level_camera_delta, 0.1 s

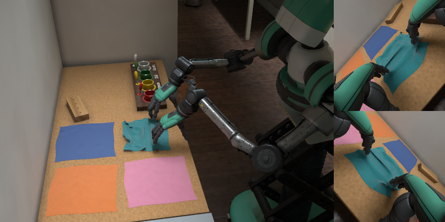R -18 918 1344, 5 100 2, -91 5 -41, 96, tips 15 -12 123, 21 105 124, 4 106 126, -12 107 122, -28 105 102. L 4 917 1174, 6 100 -2, 99 -6 -11, 96, tips 15 13 123, 21 -106 124, 4 -107 125, -13 -107 122, -29 -104 102. Base. Camera 1763, -1 56 83, 100 1 0

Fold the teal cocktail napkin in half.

R497502500500500499500t500500500i500501499m500500500r500500500l500500500 L497502499500500499500i500500500m500500500r500500500l500500500 B482500500
